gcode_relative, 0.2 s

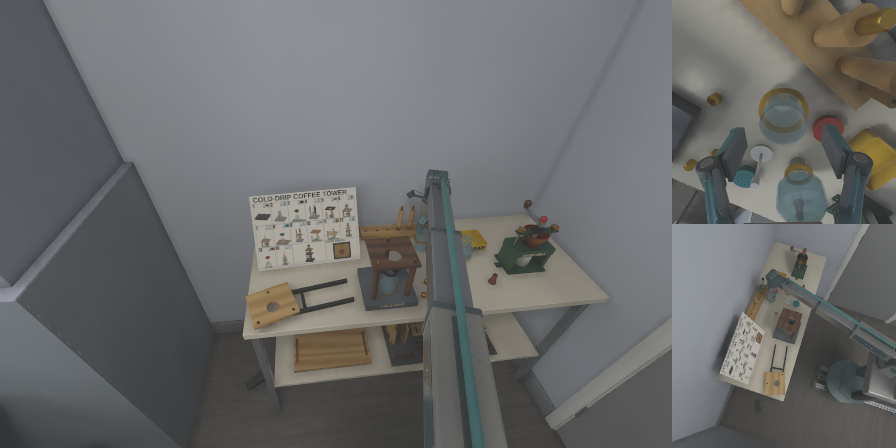R 935 -312 121, 0 0 -100, 64 -76 0, 78. Camera 40 160 921, 76 -9 -64, -11 -99 0

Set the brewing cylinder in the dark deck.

G91 G1 X0.2 Y1.0 Z-13.2
